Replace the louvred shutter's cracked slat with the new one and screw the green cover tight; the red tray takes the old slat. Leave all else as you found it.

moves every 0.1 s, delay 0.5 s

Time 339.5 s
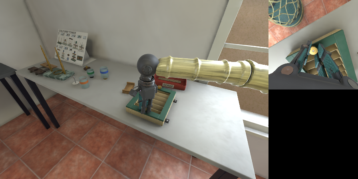C536 R513608359500600500480500598021e629552326

R501500501499552501500
R501500501500552501500
R501500501500552500500e498485496
R501499501500551500500
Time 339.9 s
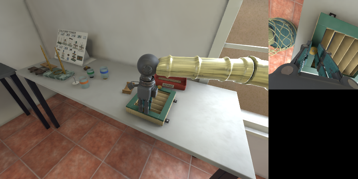C536 R513608359500600500553500585021e629547325

R501499501500551500500
R501499501500552500500e497484495
R501499501500553500500
R501499501500554501500
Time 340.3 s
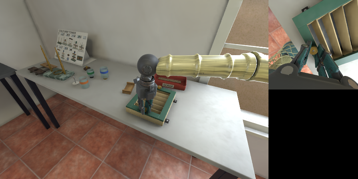C536 R513608359500600500597500523021e628541323

R501499501500554501500e496482494
R501499501500553500500
R501499501500544500500
R501499501500533500500e496488496
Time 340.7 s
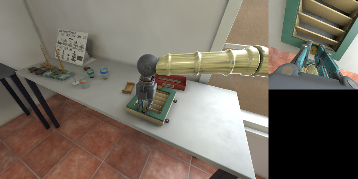C536 R513608359500600500586500449021e626534322

R501499501500519500500
hold
hold
R501499501500500500517
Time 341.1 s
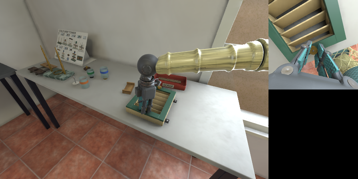C536 R513609359500600500524500403021e624527319

hold
hold
hold
R499500500500499500500
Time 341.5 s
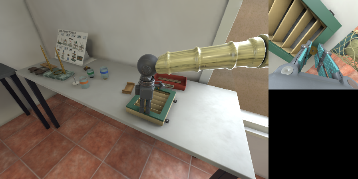C536 R513609359500600500493500400021e623523318

R499500500500489500500
R499500500500477499500
R500500500500464499500e505513504
R500500499501454500500
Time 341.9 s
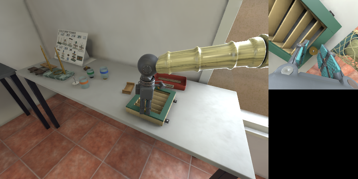C536 R513608360500600500493500400039e623523318

R500500499500449500500e507520505
R500499500500448500500
R499501501500448499500e505519506
R499500500501448499500
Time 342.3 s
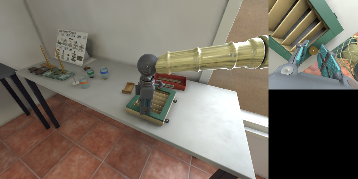C536 R513608360500600500510500400039e623525319

R500500499500448500500
R500500499500448500500e504517504
R500500500500448500500
R499501500500448499500e502517505
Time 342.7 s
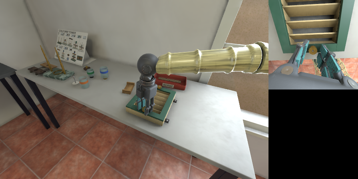C536 R513608359500600500574500432039e626532321

R499500500501448499500
R499500500500448500500
R500499500500447500500e502513503
R500500499500447499500
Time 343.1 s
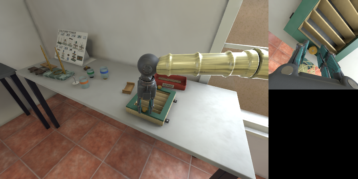C536 R513608359500600500600500504039e628539323

R500501499500448499500e501515504
R499500500500448500500
R499500500500448500500e501514503
R500500500501448499500
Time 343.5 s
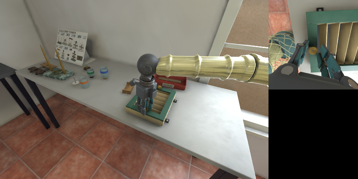C536 R513608359500600500568500574039e628545324

R500501499501448499500e500513503
R500500500500448500500
R500500500500448500500
R499500500500448499500e499511503
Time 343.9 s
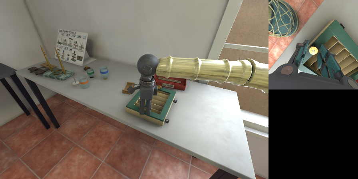C536 R513608359500600500495500600039e629552326

R499500499500448499500
R499500500500447499500e499512503
R500500500501448499500
R500500500500455500500
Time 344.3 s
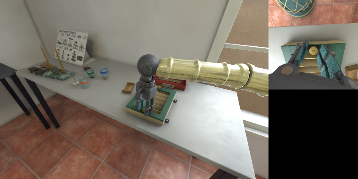C536 R513609359500600500420500560039e629558327

R500500500500465500500e500508501
R500500500500479500500
R499500499500492500500
hold
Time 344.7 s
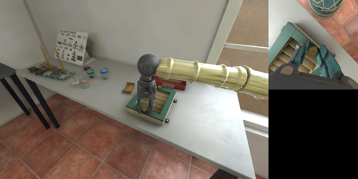C536 R513608359500600500400500495039e629562328

hold
R500500501500500500474
hold
hold
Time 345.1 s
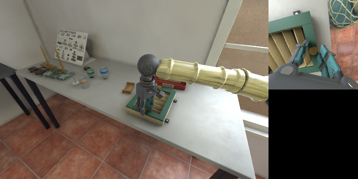C536 R513608359500600500416500445039e629565328

hold
R500500499500503500500
R500500499500514500500
R500500499500527500500
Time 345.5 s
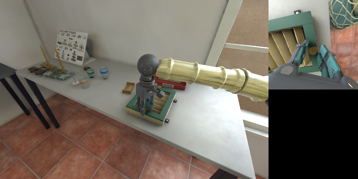C536 R513608359500600500417499444038e629565329

R500500499500540500500e500494499
R500500500500549500500
R500500500500552500500
R500500500500553500500e501490498
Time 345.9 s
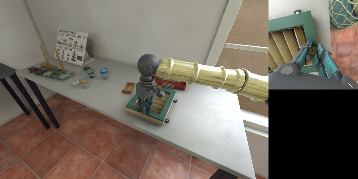C536 R513608359500600500416499445021e629565329

R500500500500552501500
R500500500500552501500
R500500500500552501500e501490497
R500500500500552501500
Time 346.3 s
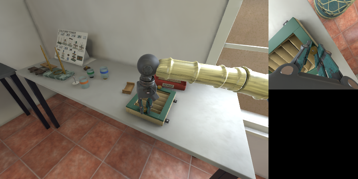C536 R513608359500600500400500497021e629561328

R500500500500552501500e501490497
R500500500500553501500
R500500500500553501500e500489497
R500499500500552501500
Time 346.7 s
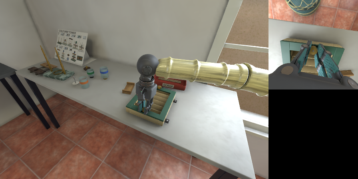C536 R513608359500600500427500569021e629556327

R500499500500552501500e499489497
R500499500500552501500
R500499500500552501500
R500499500500552501500e499486496
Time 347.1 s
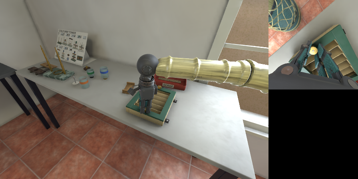C536 R513608359500600500507500600021e629550326

R500499500500552500500
R500499500499552501500
R500499500500553501500e498487496
R500499500500552501500
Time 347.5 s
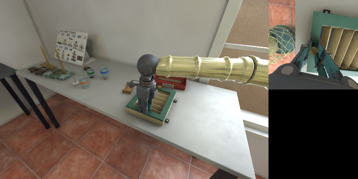C536 R513608359500600500569500573021e628546325

R500499500500552501500
R500499500500552501500e497483494
R500499500500552501500
R500499500500552501500e495484495
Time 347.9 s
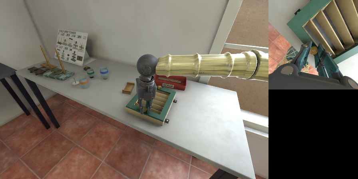C536 R513609359500600500600500503021e627539323

R500499500500551500500
R500499500500543500500
R500499500500531500500e497489496
R500499500500517500500
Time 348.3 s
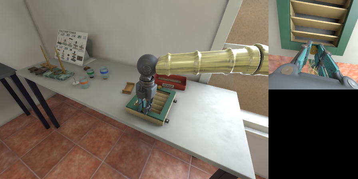C536 R513608359500600500573500431021e626532321

hold
hold
R500499500500500500517
hold
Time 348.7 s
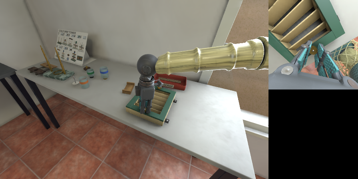C536 R513608359500600500508500400021e624525319

hold
hold
R500500500500498500500
R500500500500489500500
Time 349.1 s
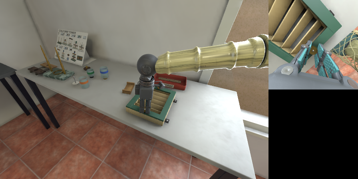C536 R513608359500600500493500400021e623524318

R499500500500477500500
R499500500500463500500e505515505
R500500500500453500500
R501501500500448500500e506520506
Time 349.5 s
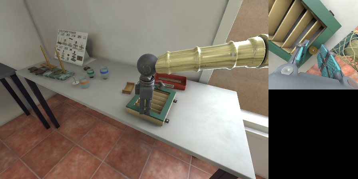C536 R513608359500600500493500400039e623524318

R499500500501447500500
R499500500501447499500e504518505
R500500499500447499500
R500500500500447499500e504518505
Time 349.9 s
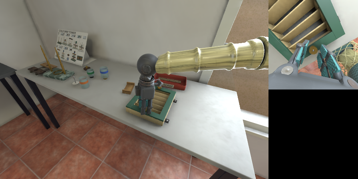C536 R513608359500600500535500406038e625529320

R500500500500447500500
R499500499500447500500
R499500500500447500500e502515504
R500500500501448499500
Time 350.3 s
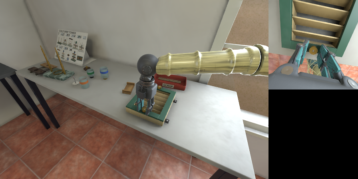C536 R513608359500600500587500450038e627535322

R500501500501448499500e502516504
R500500499500447499500
R499501500500447500500
R499500500500447500500e501514503
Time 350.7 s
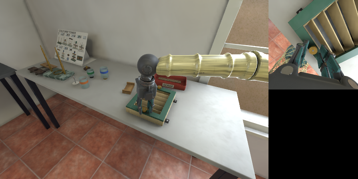C536 R513608359500600500596500528038e628542323

R500500499500447499500
R500500500500448499500e501513503
R500500500500447499500
R499500500500447500500e500513503
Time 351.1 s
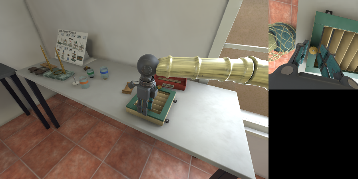C536 R513608359500600500539500592039e629549325

R499500500500448500500
R500501500501448499500e499513503
R500500500501449499500
R500500499500450499500
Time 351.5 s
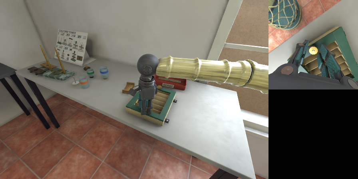C536 R513608359500600500471500596038e629554326

R500500500500450499500e500510502
R499500500500449500500
R499500500500450500500e500512502
R500500499500457499500
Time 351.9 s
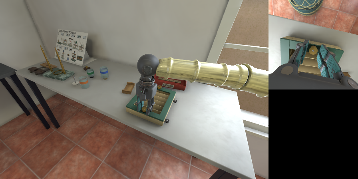C536 R513609359500600500411500546038e629559328

R500500499500467499500
R499500500500480500500
R499500500500492500500
hold
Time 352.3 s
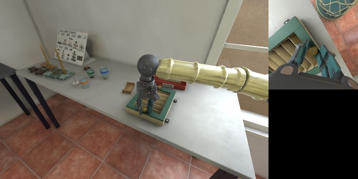C536 R513608359500600500407500464038e629564328

hold
R500500500500500500474
hold
hold
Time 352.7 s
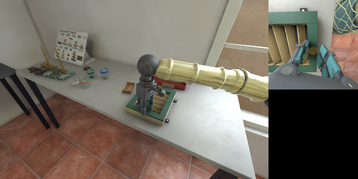C536 R513609359500600500430500429038e629566329

hold
R499500499500504500500
R499500499500514500500e500499500
R499499499500526500500
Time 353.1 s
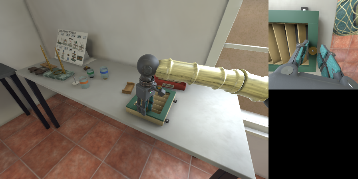C536 R513609359500600500430500428037e628565329

R499499499500539500500e501494499
R500499499500548501500
R500499499500551501500e500491498
R500499499500551501500
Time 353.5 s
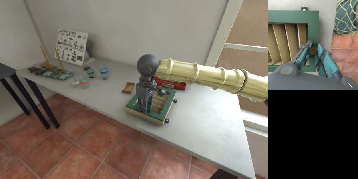C536 R513609359500600500429500430021e629565329

R500499499500552501500
R500499499500552501500e500491498
R500499499500552501500
R500499500500551501500
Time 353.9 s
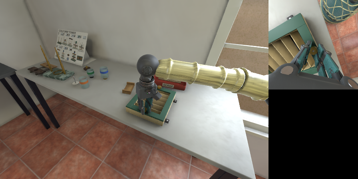C536 R513609359500600500401500485021e629562328

R500499500500551501500e501490497
R500499499500552501500
R500499499500552501500
R500499499500551501500e500489497
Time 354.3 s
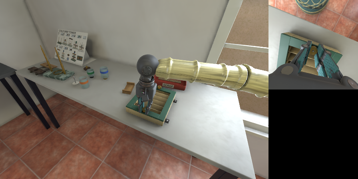C536 R513609359501600500419501558021e629557327

R500499499500551501500
R500499499500551501500e499489497
R500499499500551501500
R500499500500551500500
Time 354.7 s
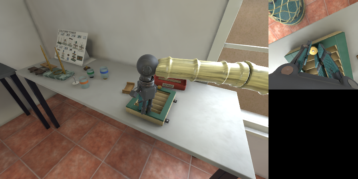C536 R513609359501600500473500596021e629554327

R500499500500551500500e499487497
R500499500500551501500
R500499500500552501500
R500499500500552501500e499485495
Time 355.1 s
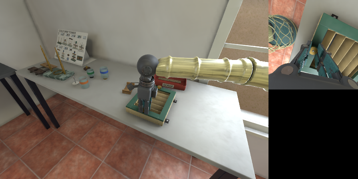C536 R513609359500600500556500583021e628547325

R500499500500551501500
R500499500500551501500e497486496
R500498500500551501500
R500498500500552501500
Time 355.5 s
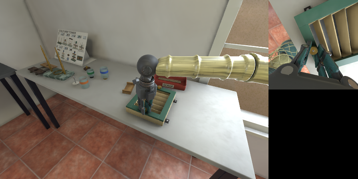C536 R513609359500600500595500530021e628543324

R500498500500551501500e498484494
R500499500500543500500
R500499500500531500500
R500499500500518500500
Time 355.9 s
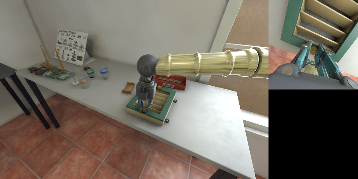C536 R513609359501600500589500455021e626536322

hold
hold
R500499500500502500521
hold
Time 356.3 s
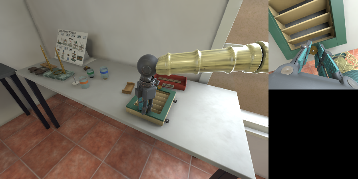C536 R513609359500600500534500406022e625528320

hold
hold
R499500500500500500540
R499496500500500500540
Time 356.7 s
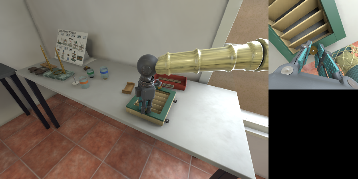C536 R513609359500600500525500403022e625528320

R500491500500500500540
R500481499500500500533
R500471500e501490494
R500463500e501487492
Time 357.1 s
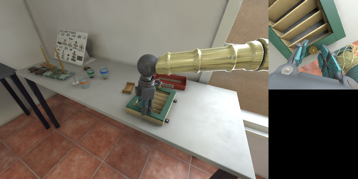C536 R513609359500600500524500403047e624527320

R500458500e499483490
R499457500e498483490
R499461500e498485491
R500470500e498488494
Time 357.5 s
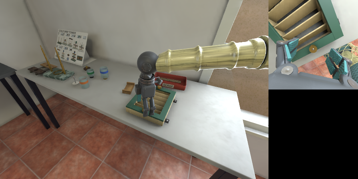C536 R513604359500600500524500403105e624525318

R500480500e499492496
R500489500
hold
hold
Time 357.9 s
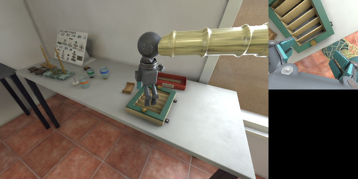C536 R513585359500600500524500403112e624517314

hold
hold
hold
R499501500
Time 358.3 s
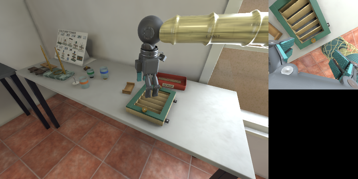C536 R513577359500600500524500403112e624515312

hold
hold
hold
hold
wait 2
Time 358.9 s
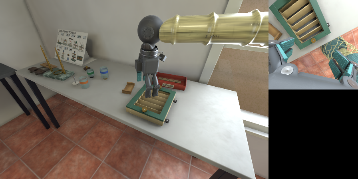C536 R513578359500600500524500403112e624515312

hold
hold
hold
hold
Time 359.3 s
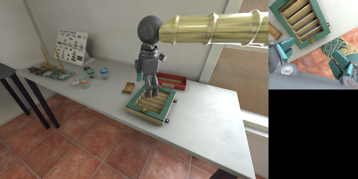C536 R513578359500600500524500403112e624515312

hold
hold
hold
hold
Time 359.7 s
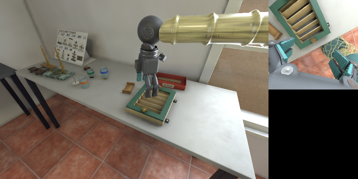C536 R513578359500600500524500403112e624515312

done
